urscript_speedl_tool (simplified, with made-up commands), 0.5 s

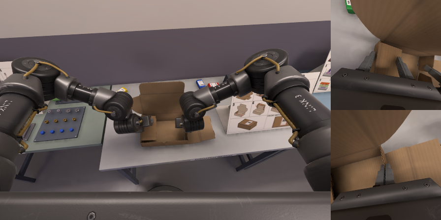R 100 633 367, -1 87 48, 100 0 3, 2. L -102 610 363, 18 83 53, 97 -23 3, 60. Base. Head 0 54. Camera 687, 0 81 58, 100 0 0

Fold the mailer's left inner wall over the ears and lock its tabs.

right: speedl(in_tool([0.000, 0.000, 0.000, 0.00, 0.00, 0.00]), a=5)
right: rq_move(255)
left: speedl(in_tool([-0.005, 0.003, 0.010, 0.30, 0.02, 0.18]), a=5)
left: rq_move(116)
set_base([0.000, 0.000, 0.000])
set_head([0.00, 0.00])
